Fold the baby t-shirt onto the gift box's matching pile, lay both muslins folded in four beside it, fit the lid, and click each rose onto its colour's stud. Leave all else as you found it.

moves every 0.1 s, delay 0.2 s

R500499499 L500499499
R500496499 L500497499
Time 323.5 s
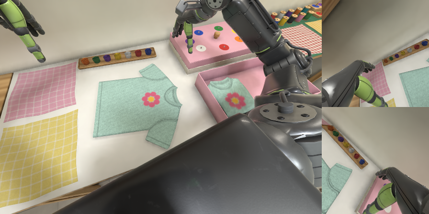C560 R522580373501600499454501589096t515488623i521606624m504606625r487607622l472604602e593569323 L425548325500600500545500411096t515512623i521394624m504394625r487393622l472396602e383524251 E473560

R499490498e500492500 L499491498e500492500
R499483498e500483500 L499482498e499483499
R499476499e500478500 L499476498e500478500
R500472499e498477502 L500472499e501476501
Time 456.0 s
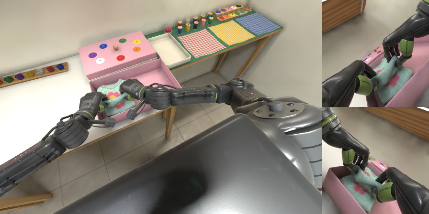C560 R461619333463590520434459563002t517544622i516562626m504560625r487552622l473554609e571596320 L441619324505590542513542410002t515456622i519439626m504440626r487447622l472446609e382588230 E473560

R502504497 L501504497
R501503497499500500500 L501503497499500500500
L501502498
hold
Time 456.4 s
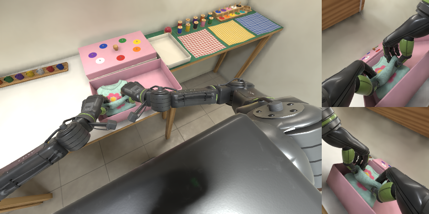C560 R462622332464591519434460564002t517544622i516562626m504560625r487552622l473554609e571597320 L441622322506591541513540409002t515456622i519439626m504440626r487447622l472446609e383589229 E473560

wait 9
R501499500499500499500t503528485i503475490m500489496r500501500l500501500 L500498499499500500500t505472485i501523491m501512495l500499500
R501498500t501512494i504484494m500495497r500504500l500505500 L500498499498500499500t502488495i501513495m501506497r500496500l500495501
R501498500498500499500t499495501i505494498m500500499r500508500l500507500 L500497499t500505501i500503498m501501499r500493500l500492501
R500497499498500499500t499488502i504500499m500503500r500509500l500509500 L501497500498500499500t499512502i498498499m500498499r500492499l500493500
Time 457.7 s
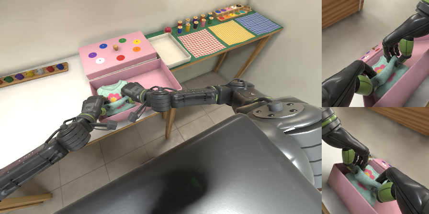C560 R462622332464592518434461564002t516544622i516562626m504560625r487553622l473554609e571597320 L442623322506591540513539409002t515456622i521439626m504440626r487447622l472446609e383589229 E473560

R500497499498500499500t497487501i502504499m500505500r500508500l500508500 L501497500498500499500t499515502i499496499m500496499r500492500l500493500
R500497499498500499500t498488501i501506500m500505501r500506500l500506500 L500497499498500499500t499513501i499495500m500495500r500494500l500494500
R501497500498500499500t499492500i500506500m500505500r500506500l500506500 L500497499498500499500i500495500m500495500r500494500l500493500
R500497500498500499500t500497500r500504500 L500497499498500499500t500502500r500496500
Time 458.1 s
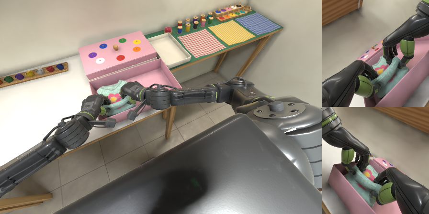C560 R462622332465593515433464565015t516532624i521562625m504562625r487562622l473564609e571596321 L442622322508592537514536408015t515468624i521438625m504438625r487438621l472437609e383588230 E473560

Ri500501500l500502500
Rt500501500
hold
hold
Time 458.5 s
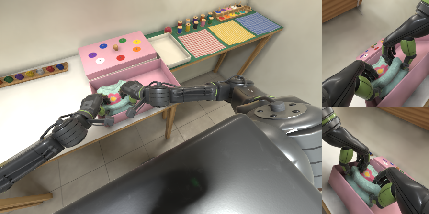C560 R462621332467593513432467566027t515525624i521568625m504567625r487568622l473570609e570595322 L442621322509593535514533407026t515474624i521433625m504433625r487433622l472430609e382587231 E473560

R501498499i500501500m500501500l500501500 L501498499i500499500m500499500r500499500
R502495498499500500500 L501495498499499499500
R502490497499501499500t500498500i500502500m500502500r500502500l500502500 L502490497498499499500t500502500i500498500m500498500r500498500l501498500e497492505
R503483496498501498500 L502483496497499499500
R504479496497501498500t500497500i500502500m500502500r500503500l500502500 L501479495496499499500t500503500i500498500m500498500r500497500l500497500
R505479499496502497500 L499479495495498499500r500498500
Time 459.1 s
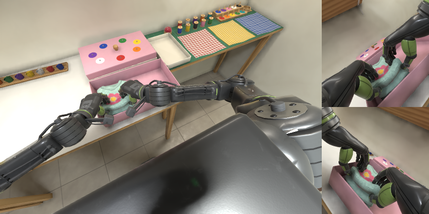C560 R463620331467594512433468567028t515526624i521568625m504569625r487569622l473571609e570594323 L442619321510594534515532406028t515474624i521432625m504431625r487431622l472429609e382586232 E473560

R505480501496503496500i500502500m500502500l500502500 L497480497495497500500t500502500i500498500m500498500r500498500l500498500
R504481504497504494500r500501500 L496481498493496501500
R505482506497505492500t500499500i500502500m500502500r500501500l500502500 L493482499492495501500t500502500m500498500r500499500l500499500
R507484508497506492500r500501500 L490483499492494502500i500499500r500499500l500499500
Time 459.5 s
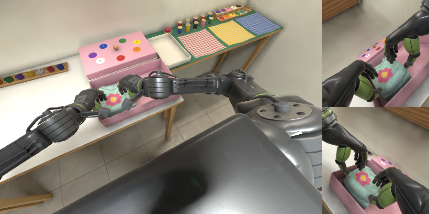C560 R465611330472596508433474570033t515523624i521571625m504571625r487571622l473573609e568591326 L441611319510596528518526405033t515477624i521429625m504429625r487429622l472427609e380581235 E473560

R508484510497506492500t501498500r500502500l500502500 L487484498492494502500i500498500r500498500l500498500
R509485514497506492500m500501500l500501500 L484485498492494502500m500499500
R510486516497506492500t500498500i499501500m500501500l500501500e493483511 L481486499491494503500t501502500m500499500
R512487519498506491500m500501500r500501500l500501500 L478486500491494503500m500499500r500499500l500499500e496483506
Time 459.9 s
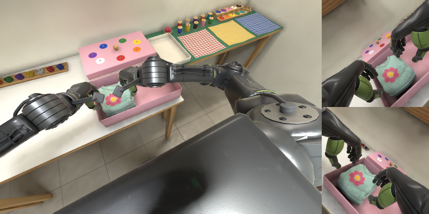C560 R468605334483598505437485576036t515522624i522572625m504573625r487573622l473575609e562586331 L437605318506598517526515404036t514479624i521428625m504427625r487427622l473425609e380576241 E473560

R512489520498506492500i500502500m500501500 L477488501492494502500i500499500m500499500e496484503
R510491517498505494500t500499500l500501500 L480490501494495501500t500501500e497487501
R507494512498503496500 L486494500496497501500
R504496506499502497500 L493496499498499501500
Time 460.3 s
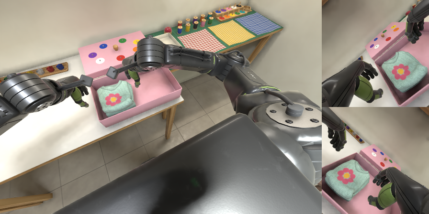C560 R473599341495600502443496582039t515520624i521574625m504574625r487574622l473576609e560579335 L428599318502600504534504406039t515480624i521426625m504426625r487426622l472424609e378569243 E473560

R502498501500501499500
hold
hold
hold
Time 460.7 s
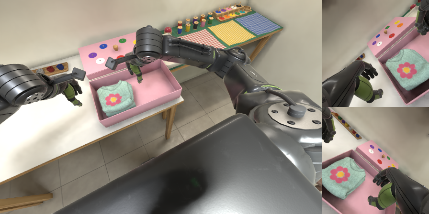C560 R475598345500600500446500584040t515520624i521575625m504574625r487574622l473577609e560577335 L424598318501600500536500407040t515481624i521426625m504426625r487426622l472424609e378567243 E473560

B500503500
B501508500
B502514500
B502520500
B502525500
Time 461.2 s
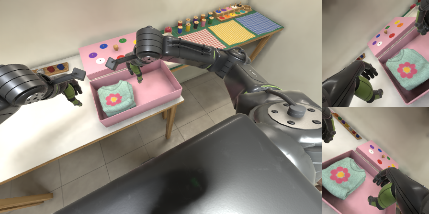C560 R475598344499600500446500584040t515520624i521575625m504574625r487574622l473577609e559577335 L423598318500600500536500407040t515481624i521426625m504426625r487426622l472424609e377567242 E473560

B503530500
B504536500
B504541500
B504545500
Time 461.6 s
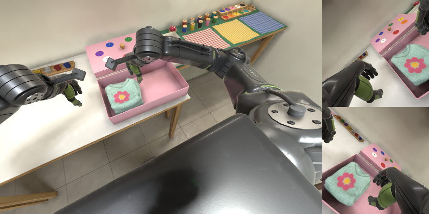C560 R475598344499600500446500584040t515520624i521575625m504574625r487574622l473577609e559577335 L423598318500600500536500407040t515481624i521426625m504426625r487426622l472424609e377567242 E473560

B505550500
B506554500
B506557500
B506560500
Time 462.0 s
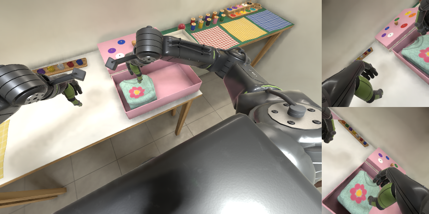C560 R475598344499600500446500584040t515520624i521575625m504574625r487574622l473577609e559577335 L423598318500600500536500407040t515481624i521426625m504426625r487426622l472424609e377567242 E473560

B506563500
B506565500
B507567500
L500499499 B507568500
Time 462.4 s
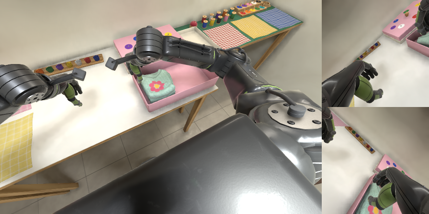C560 R475598344499600500446500584040t515520624i521575625m504574625r487574622l473577609e560577335 L424598318500600500536500407040t515481624i521426625m504426625r487426622l472424609e377567242 E473560

B507569500
B507570500
B507571500
B507569500
